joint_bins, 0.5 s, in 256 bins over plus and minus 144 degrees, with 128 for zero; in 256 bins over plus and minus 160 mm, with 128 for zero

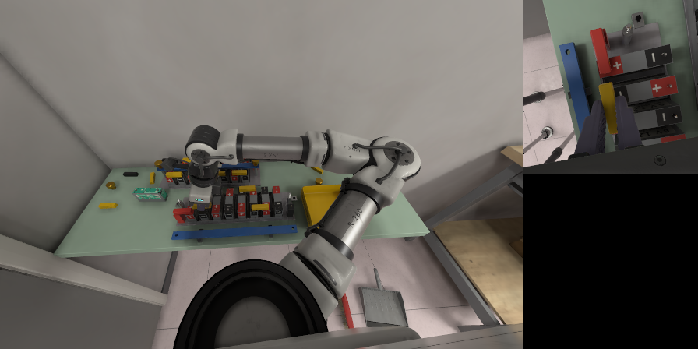R joints 56 98 -78 138 -74 76 -5, 543 138 99, 1 27 -96, 100 -4 0, 13. Torso joints 604. Base. Head -6 48. Camera 248 -9 544, 66 -7 -75, -11 -99 0

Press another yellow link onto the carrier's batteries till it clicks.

130 127 127 129 127 128 127 0 128 128 128 128 128 128
